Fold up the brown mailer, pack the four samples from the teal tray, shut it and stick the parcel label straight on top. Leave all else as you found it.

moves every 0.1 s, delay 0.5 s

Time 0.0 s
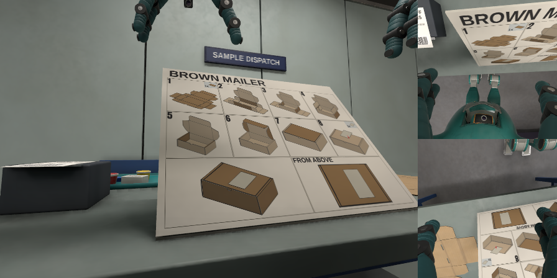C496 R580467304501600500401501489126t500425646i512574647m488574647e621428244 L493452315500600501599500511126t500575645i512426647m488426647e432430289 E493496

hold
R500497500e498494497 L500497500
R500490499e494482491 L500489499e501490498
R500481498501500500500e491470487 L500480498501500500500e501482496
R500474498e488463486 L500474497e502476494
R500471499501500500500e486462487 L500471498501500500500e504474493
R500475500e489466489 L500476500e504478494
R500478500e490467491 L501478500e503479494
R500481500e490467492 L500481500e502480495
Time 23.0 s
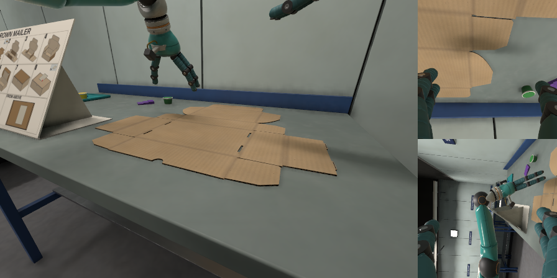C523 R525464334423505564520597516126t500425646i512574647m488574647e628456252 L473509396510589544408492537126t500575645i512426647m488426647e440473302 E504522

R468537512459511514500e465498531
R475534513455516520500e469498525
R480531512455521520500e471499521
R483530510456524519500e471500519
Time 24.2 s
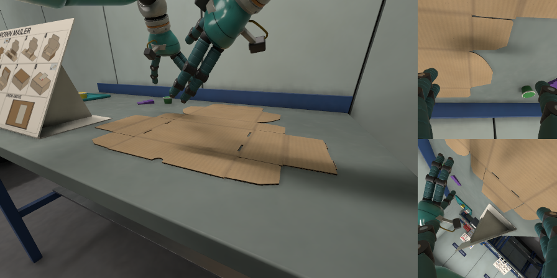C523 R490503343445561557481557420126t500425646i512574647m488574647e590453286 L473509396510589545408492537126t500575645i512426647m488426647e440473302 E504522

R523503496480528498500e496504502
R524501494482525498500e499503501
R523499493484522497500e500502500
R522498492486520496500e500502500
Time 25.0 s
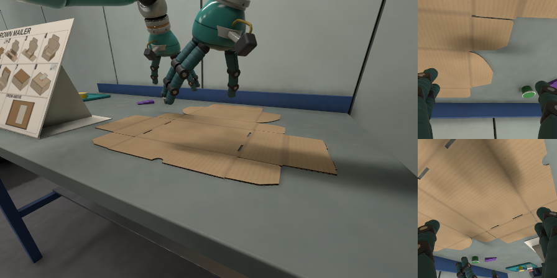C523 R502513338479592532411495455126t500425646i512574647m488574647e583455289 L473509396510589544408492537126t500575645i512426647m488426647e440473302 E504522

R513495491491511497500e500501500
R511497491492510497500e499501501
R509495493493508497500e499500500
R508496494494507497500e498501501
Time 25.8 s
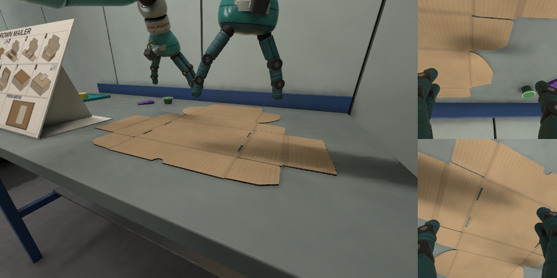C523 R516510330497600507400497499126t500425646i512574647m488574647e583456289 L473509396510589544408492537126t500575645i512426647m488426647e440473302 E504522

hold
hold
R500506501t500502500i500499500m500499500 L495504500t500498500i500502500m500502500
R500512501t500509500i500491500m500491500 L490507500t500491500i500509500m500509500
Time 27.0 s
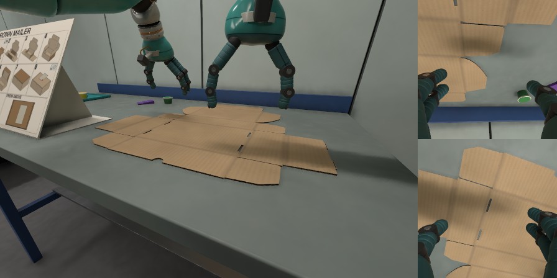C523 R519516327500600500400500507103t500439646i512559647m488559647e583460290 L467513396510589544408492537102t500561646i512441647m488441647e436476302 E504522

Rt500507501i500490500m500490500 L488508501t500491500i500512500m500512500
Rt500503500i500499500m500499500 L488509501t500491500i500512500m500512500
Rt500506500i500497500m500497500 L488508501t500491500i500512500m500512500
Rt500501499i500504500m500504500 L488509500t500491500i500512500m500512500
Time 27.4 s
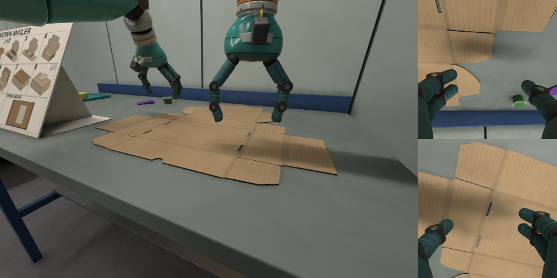C523 R519521327500600500400500507086t500447646i512550647m488550647e584463290 L462517396510589544408492537081t500553646i512455647m488455647e432478301 E504522

L489508500t500489500i500513500m500513500
L489508501t500488500i500513500m500513500
L493505501t500487499i500506499m500506499
Lt500487499i500506499m500506499
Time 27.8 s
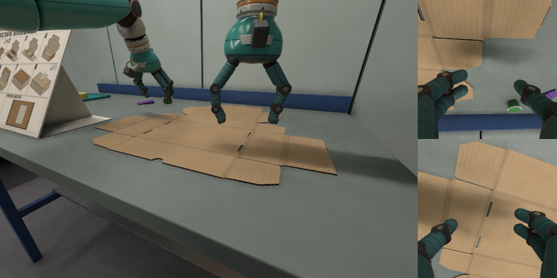C523 R519521327500600500400500507077t500451646i512545647m488545647e584463290 L457520397510589544408492537056t500543646i512469647m488469647e430480300 E504522

Lt500487500i500504500m500504500
Lt500498500i500502500m500502500
Lt500491496i500509497m500509497
L500501500t500497500i500501500m500501500
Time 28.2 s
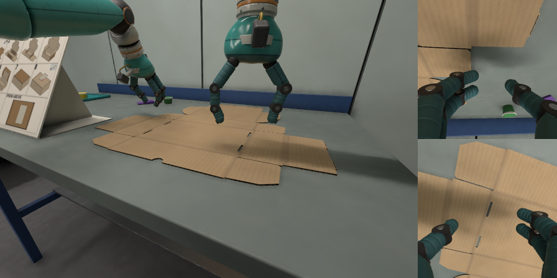C523 R519521327500600500400500507080t500451645i512548647m488548647e584463290 L453523397510589544408492537029t500529646i512483647m488483647e428482300 E504522

L500509501t500490497i500506498m500506498
L500520502t500502501i500497501m500497501
L500524502t500499500i500501500m500501500
L500519502t500493497i500506498m500506498
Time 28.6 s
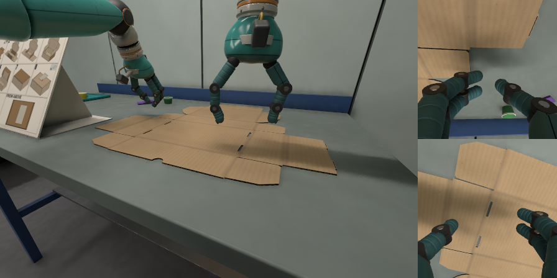C523 R519521327500600500400500507080t500451645i512548647m488548647e584463290 L453523397510589544408492537014t500518645i512487646m488487646e428482300 E504522

R500500500 L500514500t500502501i500499501m500499501
L500512497t500502502i500495502m500496501
L499511495i500491504
L499510492i500488505m500497501
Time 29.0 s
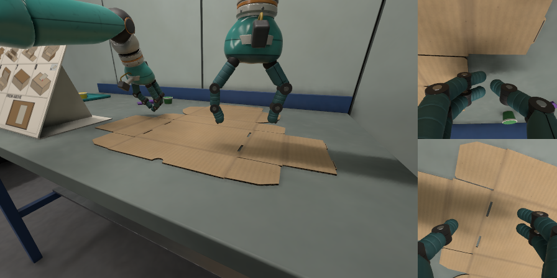C523 R519521327500600500400500507080t500451645i512548647m488548647e584463290 L453530398510589544408492537008t500514644i512489646m488489646e429484300 E504522

L498509485498498500500i500486507
L498509479498495500500i500484507
L497509476499494500500i500482508
L497509475499494500500i500480508
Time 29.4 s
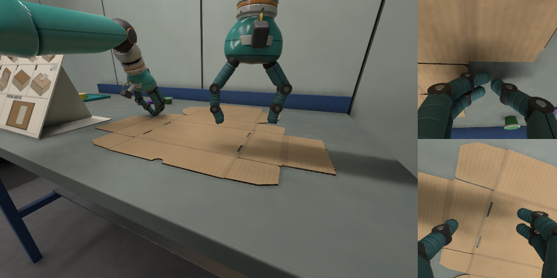C523 R519522327500600500400500507080t500451645i512548647m488548647e583463290 L454532398511588545408492538005t500514645i512496642m488488646e429486299 E504522

L497509475498494500500i500479508
L498510475498494501500i500478508
L499510474498494501500i500478507
L500511474498494500500i500478507
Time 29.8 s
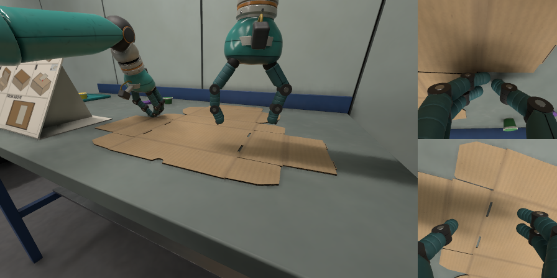C523 R519522327500600500400500507080t500451645i512548647m488548647e584463290 L454532391508588546406492533006t500514645i512495643m488487647e420492296 E504522

L500511475498494500500
L501511475498494501500i500479506
L502511474497494501500
L502511474497494500500
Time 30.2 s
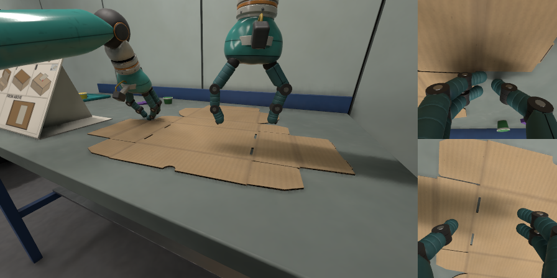C523 R519522327500600500400500507080t500451645i512548647m488548647e584463290 L453532381504588547403492524008t500514645i512490645m488487647e412496292 E504522

L503512474498494500500i500481505
L503511475498494501500i500482505
L503511475498494502500i500483505
L504512475498494501500i500484505
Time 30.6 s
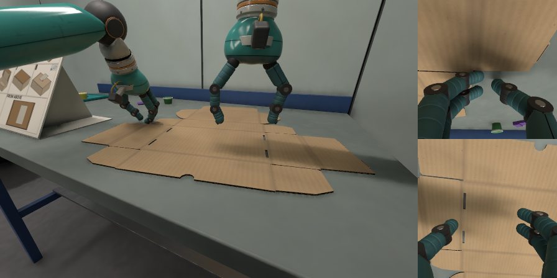C523 R519522327500600500400500507080t500451645i512548647m488548647e584463290 L454532372500588547402492516010t500514645i512486646m488487647e407499289 E504522

L503512481i500486504
hold
Li500487504
Li500488504
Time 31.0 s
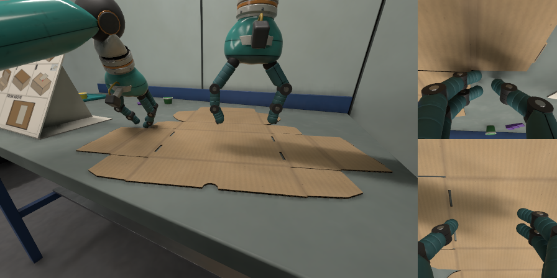C523 R519522327500600500400500507080t500451645i512548647m488548647e584463290 L455532362497588547400493506012t500514645i512484647m488487647e404502286 E504522

Li500489504
L500511491
L501509484i500490504
L500502486i500491504
L500494492i500492503
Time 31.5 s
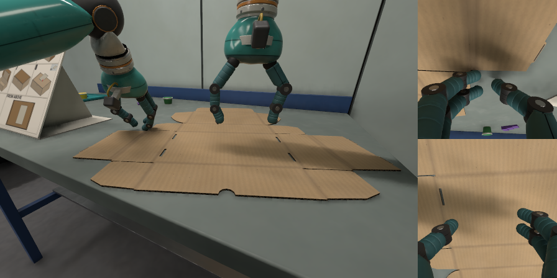C523 R519522327500600500400500507080t500451645i512548647m488548647e584463290 L456532358496588547400493503012t500514645i512483648m488487647e403503285 E504522

L500482498i500494502
L500471499499500501500t500502500i500499499m500498500
R502504500 L502479482494500499500t500503500i500505497m500497500e496485504
R503510500 L504495460488501497500t500502500i500508496m500498500e485484498
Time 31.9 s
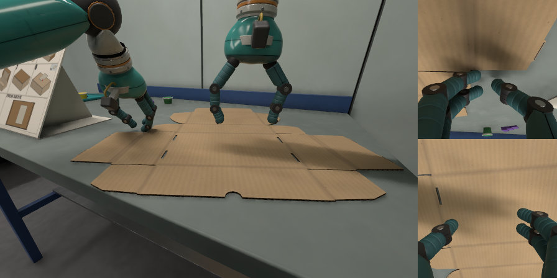C523 R519521327500600500400500507080t500451645i512548647m488548647e584463290 L456531354495589546400493503012t500514645i512482649m488487647e402503284 E504522

R504513500500501500500 L504504449485502496500t500505500i500502497m500495500e478480494
R504512500 L504505446484502495500t500502500i500501499m500498500e477477493
R503508500 L505506445483502495500t500507500i500494500m500493500e478476492
L505507446483502495500t500502500i500498500m500498500e483485491
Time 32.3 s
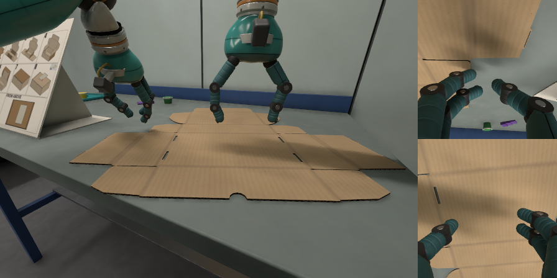C523 R520522327500600500400500507080t500451645i512548647m488548647e584463290 L457523348496591540400494504016t500516645i512480649m488485647e402498286 E504522

L505506446483501495500t500507500i500493500m500492500
L504507447483501495500m500494500
L503505464488501496500
L502502486t500502500
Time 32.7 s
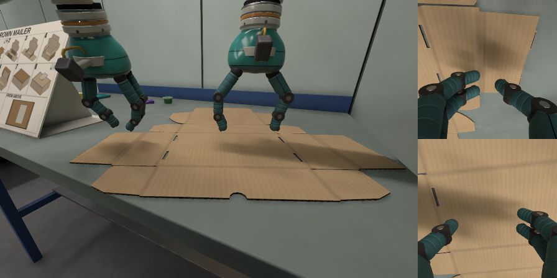C523 R521526327500600500400500508080t500451645i512548647m488548647e585466289 L458525327502598521400500507021t500520646i512481647m488481647e392489283 E504522

L501501497
hold
hold
hold
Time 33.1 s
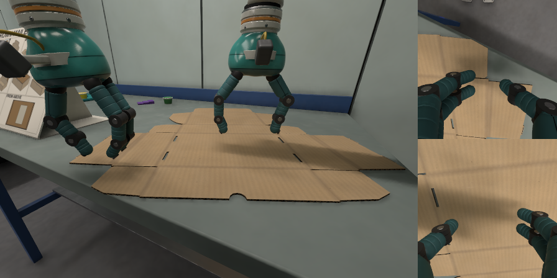C523 R521526327500600500400500508080t500451645i512548647m488548647e585466289 L460527306508600501401508508034t500526646i512475647m488474647e388489279 E504522

Lt500502500i500498500m500499500
Lt500511503i500489502m500489502
Lt500526504i500476503m500474503
Lt500538501i500462501m500460501
Lt500534498i500464498m500464498
Lt500520497i500476496m500477496
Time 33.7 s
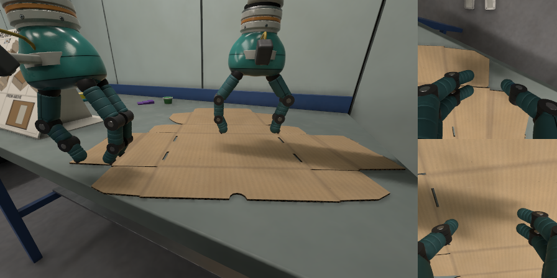C523 R521526327500600500400500508080t500451645i512548647m488548647e585466289 L460527306509600499401509508037t500527646i512474647m488474647e388489279 E504522

Lt500512497i500489497
hold
hold
Rt500499500i500501500m500501500 Lt500500499
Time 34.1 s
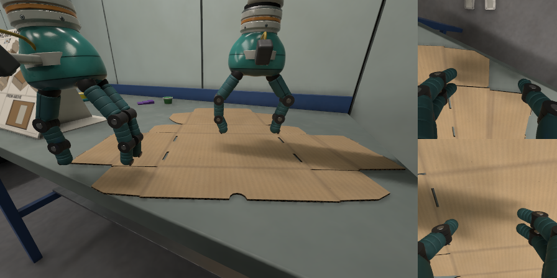C523 R521526327500600500400500508080t500451645i512548647m488548647e585466289 L460527306509600499401509508111t500564649i512437650m488435650e388489279 E504522

Rt500493502i500506501m500506501 Lt500499500
Rt500485502i500514501m500514501
Rt500479501i500517501m500517501
Rt500482498i500516499m500516499
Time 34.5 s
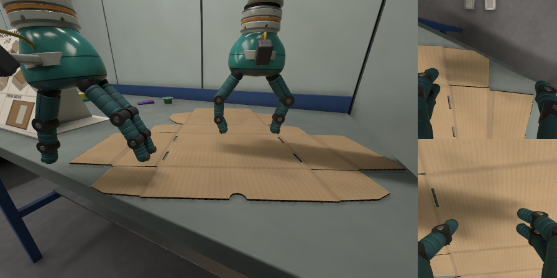C523 R521526327500600500400500508080t500451645i512548647m488548647e585466289 L460527306509600499401509508126t500576646i512427647m488426647e388489279 E504522

Rt500489498i500513498m500513498
hold
hold
hold
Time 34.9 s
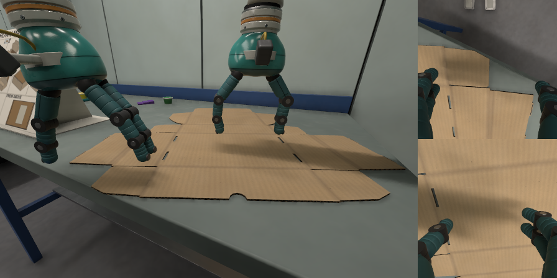C523 R521526327500600500400500508108t500436648i512561648m488561648e585466289 L460527306509600499401509508126t500575646i512427647m488426647e388489279 E504522

R501504502t500505500i500495500m500495500 L500502500t500495500i500504500m500505500
R501507503500499500500t500510500i500490500m500490500 L501504499t500491500i500509500m500509500
R501509503t500512500i500488500m500488500 L502505499500499500500t500489500i500511500m500511500
R501509503500498500500t500504501i500498501m500498501 L502504499t500490499i500510499m500511499
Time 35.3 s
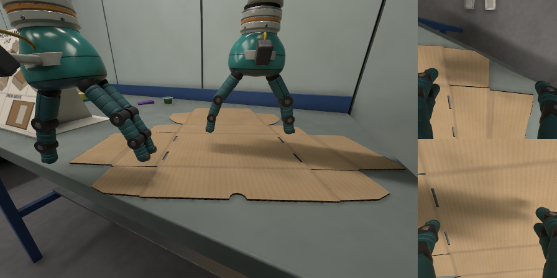C523 R521526327500600500400500508126t500425646i512573646m488573646e585466289 L460527306509600499401509508126t500575646i512427647m488426647e388489279 E504522

R502509503t500510502i500492502m500492502 L501504499500499500500t500492499i500510499m500511499
R502509503500499500500t500502500i500493500m500493500 L501504499t500494500i500511500m500511500
R501510502500499500500t500507499i500491499m500491499 L502505500500499500500t500495500i500512500m500513500
R501511502500499500500t500506498i500492498m500492498 L502505499t500494500i500512498m500513497
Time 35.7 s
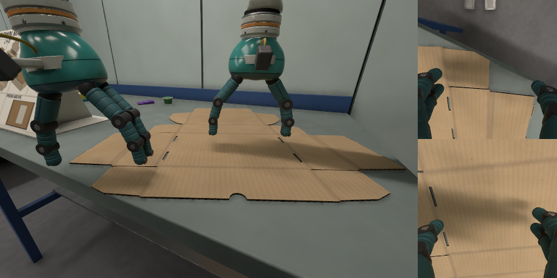C523 R521529328500600500400500507112t500435646i512563647m488563647e585467289 L460529305509600499401509507114t500566646i512436647m488435647e388490279 E504522

R501512501t500507499i500497499m500497499 L501505499500499500500t500492500i500512494m500512493
R500510500t500507500i500496500m500496500 L501504499t500492500i500513487m500513485
R499508500t500503501i500494501m500494501 L501504499500499500500t500491498i500512486m500512487
Rt500513501i500486500m500486500 L502504500t500491495i500511491m500510492
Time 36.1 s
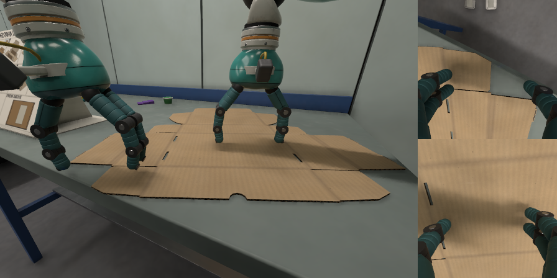C523 R522533329500600500400500505098t500441647i512555647m488555647e585469289 L461530305509600500401509506091t500557646i512449647m488449647e388491279 E504522

Rt500526499i500478499m500478499 L501503501t500490491i500503496m500503498
Rt500532497i500476498m500476498 Lt500489488i500502499m500503500
R500508499t500525498i500488499m500488499 Lt500489489i500503500m500502500
Rt500511499i500502500m500502500 Lt500491493i500503500
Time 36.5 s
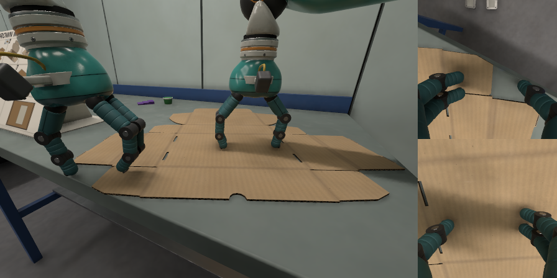C523 R522535330500600500400500505088t500445645i512550647m488550647e584471290 L462532305509600500401509505063t500547645i512467635m488468633e389493279 E504522

Rt500500501i500510501m500510501 Lt500497500i500502499m500502499
Rt500495501i500512502m500512502 Lt500499503i500506498m500506498
Rt500493501i500512501m500512501 Lt500501499i500501500m500501500
Rt500492501i500510501m500510501 Lt500496497
